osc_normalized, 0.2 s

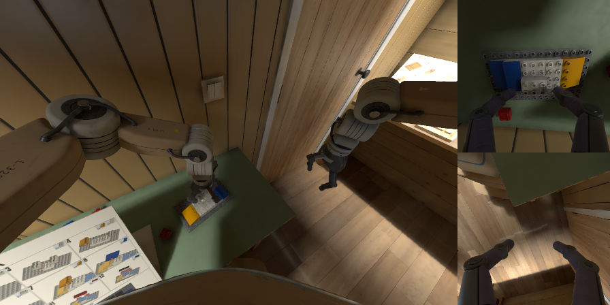R 400 -319 151, 0 0 -100, 99 15 0, 66, tips 0 -42 146, 0 41 146. L 377 94 66, 11 8 -99, -64 77 -1, 63, tips 0 41 146, 0 -39 146. Base. Head 0 48. Camera 98 -2 623, 67 0 -75, 0 -100 0

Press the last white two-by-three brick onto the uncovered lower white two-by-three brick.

[0.000, 0.000, 0.000, 0.000, 0.000, 0.000, -0.04, 0.000, 0.000, 0.000, 0.000, 0.000, 0.000, -0.018, 0.094, 0.074, 0.003, -0.001, 0.014, -0.09, 0.000, 0.000, 0.000, 0.000, 0.000, 0.000, 0.000, 0.000, 0.000, 0.000, 0.000]
